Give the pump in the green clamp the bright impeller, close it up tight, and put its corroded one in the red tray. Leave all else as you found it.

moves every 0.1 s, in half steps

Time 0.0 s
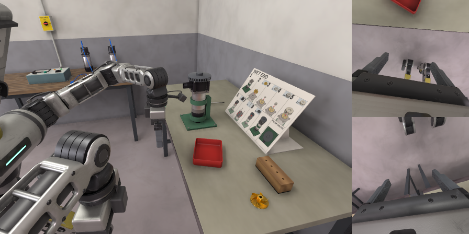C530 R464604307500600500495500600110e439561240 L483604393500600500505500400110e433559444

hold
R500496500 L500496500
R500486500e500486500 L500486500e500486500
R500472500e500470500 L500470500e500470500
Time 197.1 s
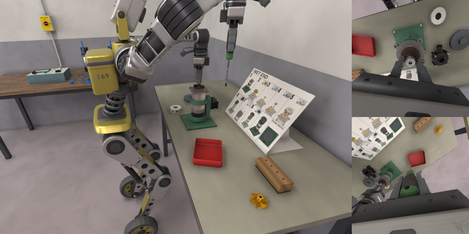C530 R546534423500600500481500402032e502505372 L528585487500600500534500594034e495536551

L500500500500568500500
L500500500500524500500
hold
L500500500500492500500
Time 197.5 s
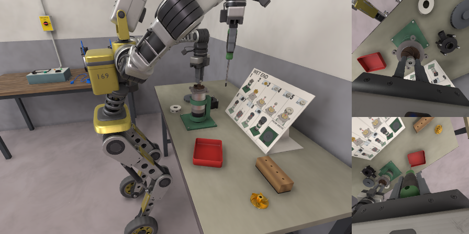C530 R546534423500600500481500402032e502505372 L528585487500600500561500579023e496537551

L500500500500450500500e499490498
L500500500500406500500
L500500500500386500500
L500500500500382500500e497486502
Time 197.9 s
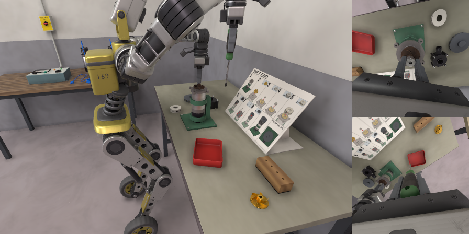C530 R546534423500600500481500402032e502505373 L528585487500600500507500600023e495536551

L500500500500382500500
L500500500500382500500
L500500500500382500500e497488499
L500500500500384500500
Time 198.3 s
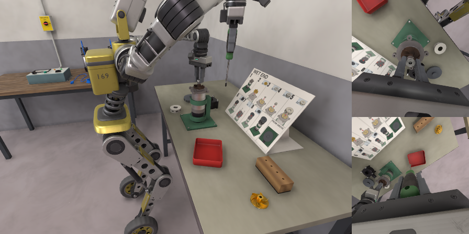C530 R546534423500600500481500402032e502505372 L528585487500600500427500568023e495533551

L500500500500384500500e496482500
L500500500500382500500
L500500500500382500500
L500500500500382500500e494482499
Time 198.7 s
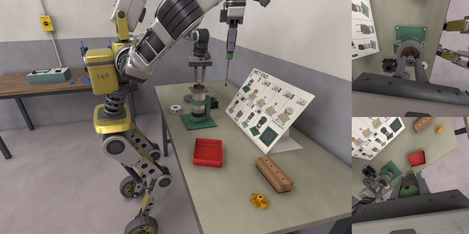C530 R546534423500600500481500402032e502505372 L528585487500600500401500486023e494530550

L500500500500382500500
L500500500500382500500e495480496
L502500499499382498500
L502500499499384498500
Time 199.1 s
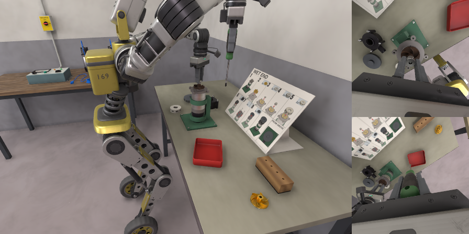C530 R546534423500600500481500402032e502505373 L528584487500600500449500414023e493525550

L502500499500384500500e494478494
L500500500500382500500
L500500500499382498500e492476495
L501500502500382500500
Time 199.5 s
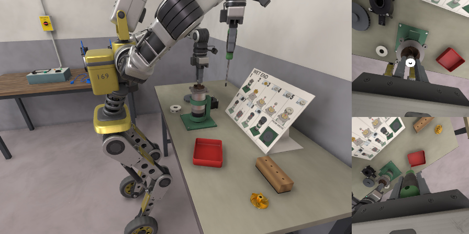C530 R546534423500600500481500402032e502505373 L528584487500600500534500406023e492520548

L501500502500382500500e492474491
L501500502500382500500
L501500502500382500500
L501500502500390500500e490472488
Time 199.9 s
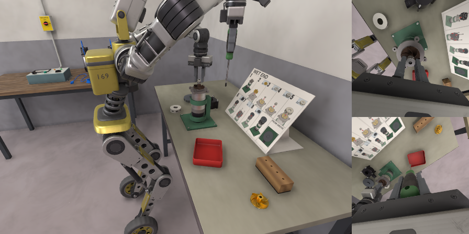C530 R546534423500600500481500402032e502505372 L528584487500600500595500468023e490515546

L501500502500432500500
hold
hold
hold
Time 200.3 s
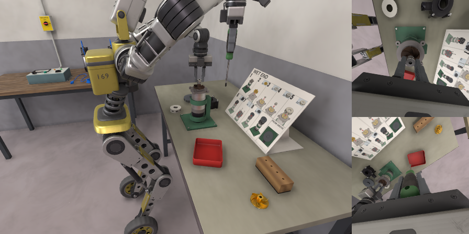C530 R546534423500600500481500402032e502505372 L528584487500600500600500497023e489513545

L501500502500500500511
hold
hold
hold
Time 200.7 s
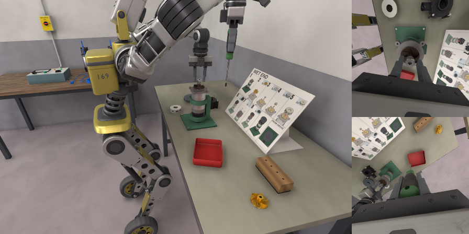C530 R546534423500600500481500402032e502505373 L528584487500600500600500498034e489513545

L499500498500528500500
L499500498500574500500
L500500500500606500500e508522512
L500500500500616500500
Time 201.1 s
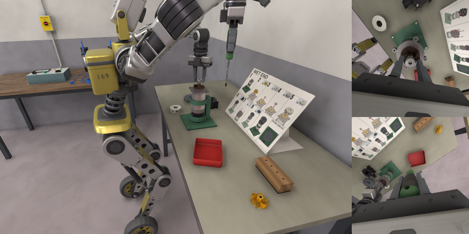C530 R546534423500600500481500402032e502505372 L528584487500600500582500442034e490516547

L500500500499618498500
L500502500500618500500e507524510
L500500500502616499500
L500500500502616499500
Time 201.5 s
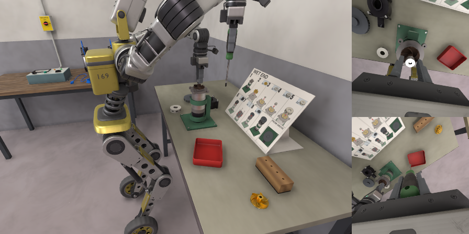C530 R546534423500600500481500402032e502505372 L528584487500600500507500400034e492522549

L500500500500618500500e506522506
L500500500500618500500
L500500500500618500500e504516502
L500500500500618500500
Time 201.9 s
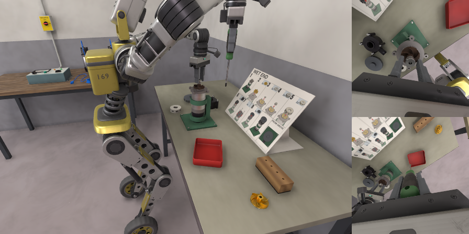C530 R546534423500600500481500402032e502505373 L528584487500600500426500432034e493526550

L500500500502616499500
L500500500502616499500e504514502
L500500500500618500500
L500500500500618500500
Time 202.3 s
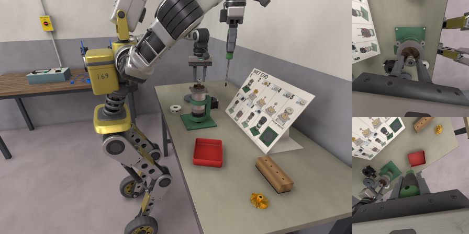C530 R546534423500600500481500402032e502505373 L528584487500600500401500514034e494530551

L501502502502616499500e503512501
L500500500500618500500
L499500498500618500500
L500500500500616500500e501510502
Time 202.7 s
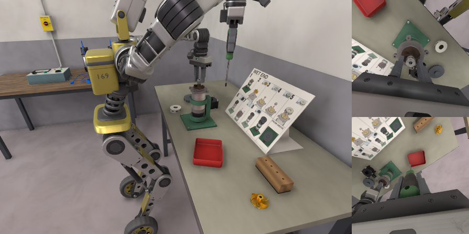C530 R546534423500600500481500402032e502505372 L528584487500600500449500586034e495534551

L498500501502618499500
L500500500502618499500
L500500500500618500500e501510502
L500500500500616500500
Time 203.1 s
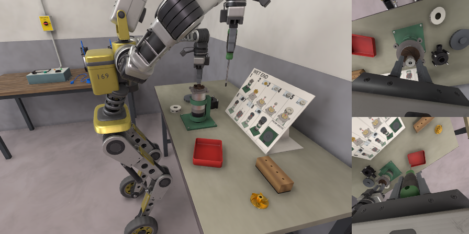C530 R546534423500600500481500402032e502505372 L528584487500600500535500594034e495536551

L500500500500590500466
L500500500500544500500
hold
hold
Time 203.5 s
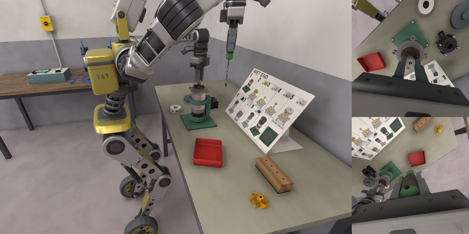C530 R546534423500600500481500402032e502505372 L528584487500600500561500579023e496537551

L500500500500472500500
L500500500500426500500e497486502
L500500500500394500500
L500500500500384500500
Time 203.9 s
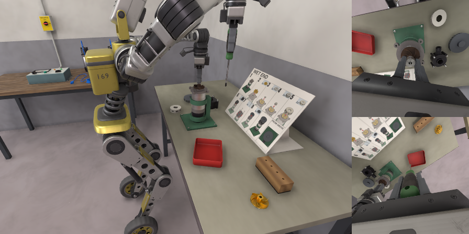C530 R546534423500600500481500402032e502505372 L528584487500600500507500600023e495535551

L500500500500382500500
L500500500500382500500e497486499
L500500500500384500500
L500500500500384500500
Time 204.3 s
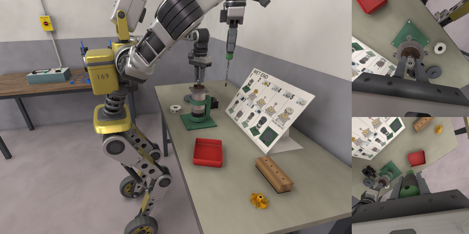C530 R546534423500600500481500402032e502505372 L528584487500600500427500569023e495533551

L500500500499382498500e497486499
L500500500499382498500
L500500500500382500500e494480502
L500500500500382500500
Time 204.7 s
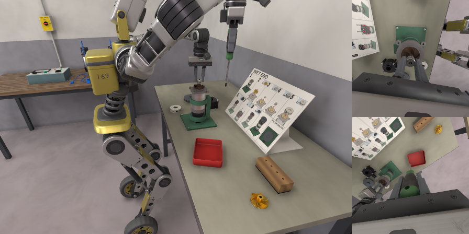C530 R546534423500600500481500402032e502505372 L528584487500600500401500486023e494530550

L500500500500382500500
L500500500500382500500e494482499
L500500500500384500500
L500500500500384500500e495480496
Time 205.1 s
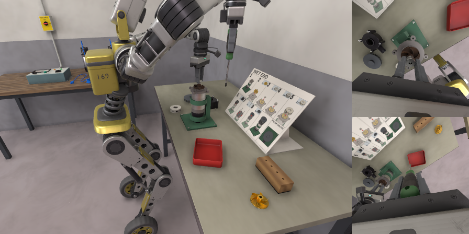C530 R546534423500600500481500402032e502505373 L528584487500600500448500415023e493526550

L500500500499382498500
L500500500499382498500e493478497
L500500500500382500500
L500500500500382500500e493476493
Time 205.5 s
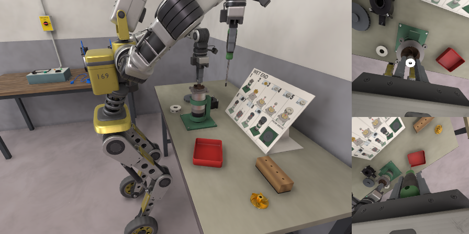C530 R546534423500600500481500402032e502505372 L528584487500600500524500403023e492521549

L500500500500382500500
L500500500500382500500e492474491
L500500500500384500500
L500500500499384498500e489474490
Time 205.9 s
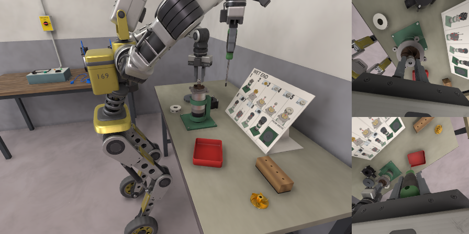C530 R546534423500600500481500402032e502505372 L528584487500600500594500467023e490516547

L501500502499408498500
L500500500500456500500
hold
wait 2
L500496500
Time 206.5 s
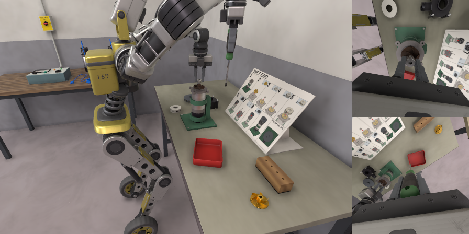C530 R546534423500600500481500402032e502505373 L528584487500600500600500497023e489513545

L500492500
L500488500
L500490500
L500494500
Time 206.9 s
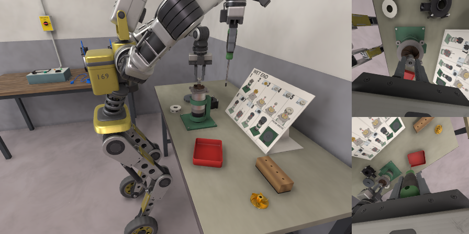C530 R546534423500600500481500402032e502505373 L528582487500600500600500497023e489513546

hold
hold
hold
L500486500
L499472503
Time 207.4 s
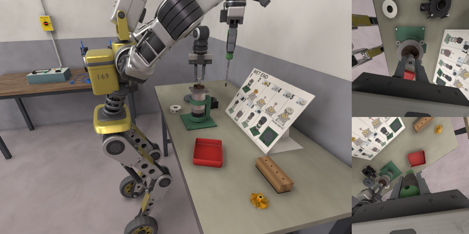C530 R546534423500600500481500402032e502505373 L528581487500600500600500497023e489512546

L494466513
L488470529
L475480561e465482553
L462488592498502501500e449486580
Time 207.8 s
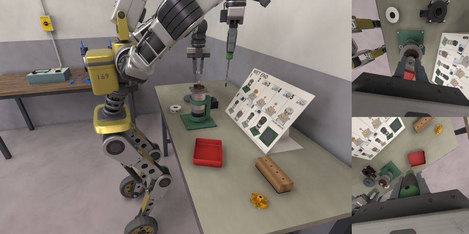C530 R547534423500600500481500402032e502505373 L525575494500600500600500497023e484509552

L454494609498504501500
L452500614501504502500
L452512614501504502500
L452528614501504502500e423526583
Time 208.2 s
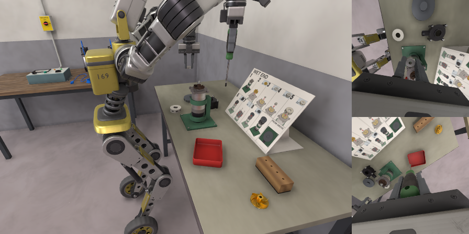C530 R546534423500600500481500402032e502505372 L515575518500600499600500494023e469511574

L456552605
L463574590503504501500
L472596571
L479610552500502500500
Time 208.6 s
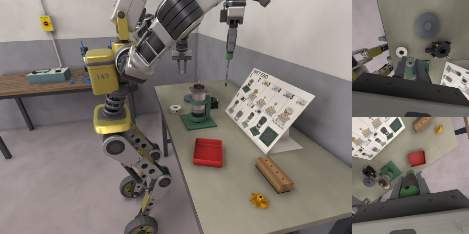C530 R546534423500600500481500402032e502505372 L507591538500600500600500491023e456521587

L486618533500502500500e497552521
L493622519e518544505
L497624507e525562505
L499624503500502500500e527576504
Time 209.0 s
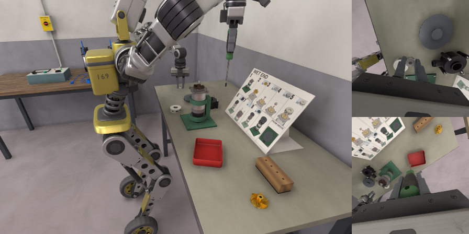C530 R546534423500600500481500402032e502505372 L505617543499600500600501490023e458533590

L501620502499502498500
L500610500e519572497
L500580500e511560495
L500550500
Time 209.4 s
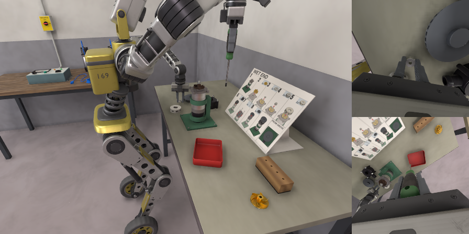C530 R546535423500600500481500402032e502505372 L504641543500600500599500489023e463548589

L502524499
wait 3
L500500500
hold
hold
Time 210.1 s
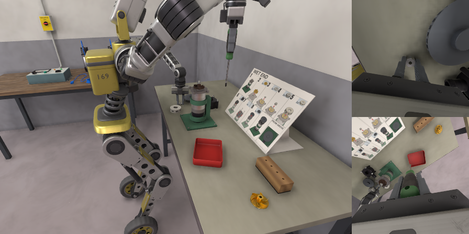C530 R546534423500600500481500402032e502505373 L504644543500600500599500489023e464550589

hold
L500500500500500500515
hold
hold
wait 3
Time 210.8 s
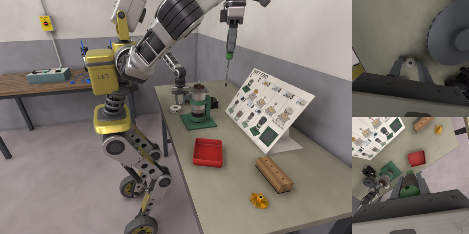C530 R546534423500600500481500402032e502505373 L504644543500600500599500489038e464550589

L500470500
L500436500
L503404501
L500386500e472444511
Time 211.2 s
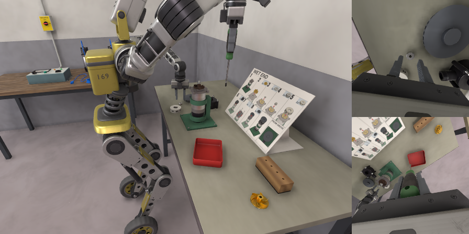C530 R546534423500600500481500402032e502505373 L505631543500600500599500489038e460545591

L500376500e473440506
L501374497500504500500e475444502
L503376491501510502500e483446496
L508376483501516502500
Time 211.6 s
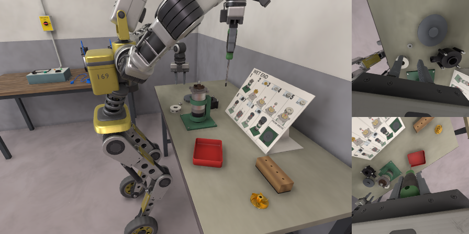C530 R546534423500600500481500402032e502505373 L505604542501600500599499486038e454532591

L514380470501530502500
L520388454500546500497
L528404432500566500500
L535424413500586500500e567456442
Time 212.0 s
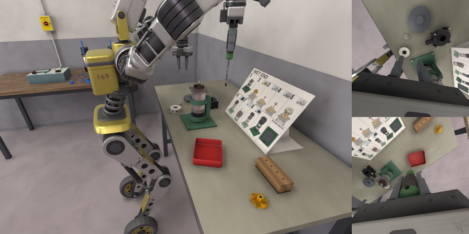C530 R546534423500600500481500402032e502505373 L509579532501600500589499453035e460522586

L540452400501598502500
L544474395500604500500
L545490392498606501500
L544498395500604500500e577508417
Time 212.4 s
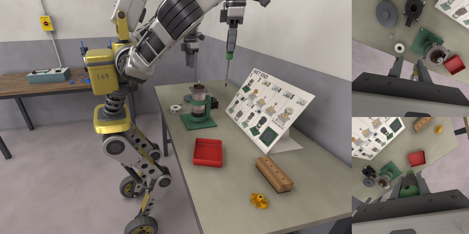C530 R546534423500600500481500402032e502505373 L518572510500600500531500405035e478519570

L543504396499602498500e568510413
L540508403499598498500e557516415
L532516427499576498500
L522522453499548498500
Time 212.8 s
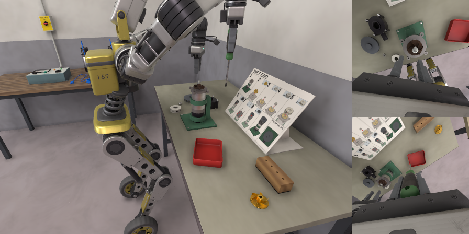C530 R546535423500600500481500402032e502505373 L526574490499600500462500407035e491522552

L512516478499524498500
L503506493
hold
hold
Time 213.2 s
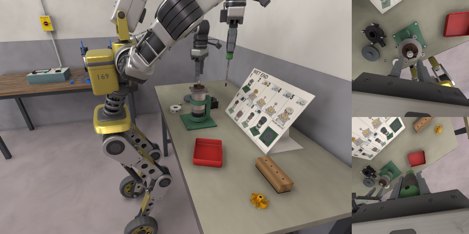C530 R546534423500600500481500402032e502505373 L528576487500600500453500412035e492524550

L501522502
L501544502
L499552503
L498546501
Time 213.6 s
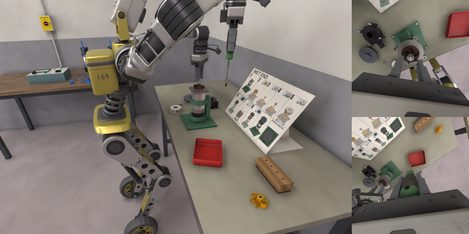C530 R546534423500600500481500402032e502505373 L528583487500600500453500412035e493527550

L500528500
L500510500
hold
L500500500500500500465
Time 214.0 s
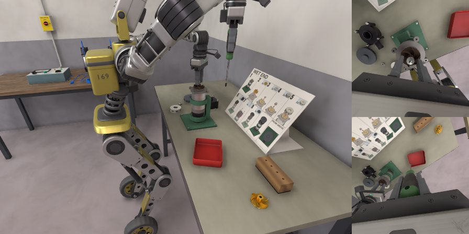C530 R546534423500600500481500402032e502505373 L528587487500600500453500412035e494529551

hold
hold
hold
hold
hold
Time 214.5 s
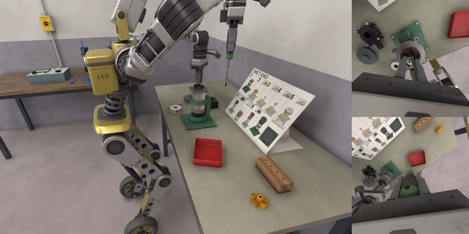C530 R546534423500600500481500402032e502505373 L528587487500600500453500412020e494529551

L500486500
L500472500
L499466506e492476503
L496464517
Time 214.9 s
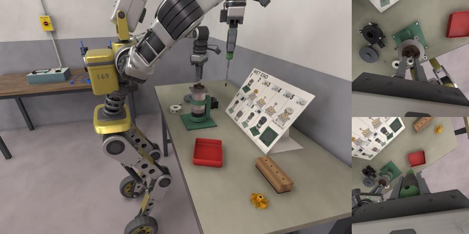C530 R546534423500600500481500402032e502505373 L528581488500600500453500412020e493527551

L492472546
L486482578
L482490602
L481498610
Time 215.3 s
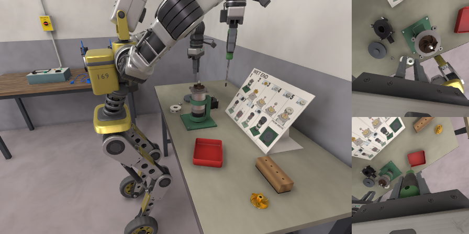C530 R546534423500600500481500402032e502505372 L525577506501600499453500412020e486526564

L480510606e443508575
L481522596
L484548579
L487578565
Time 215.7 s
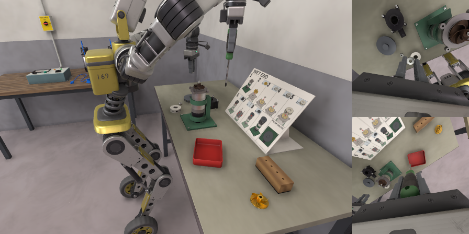C530 R546534423500600500481500402032e502505372 L521585525500600499453500412020e474530579

L493600548
L495610532
L498616518e498546508
L499618510
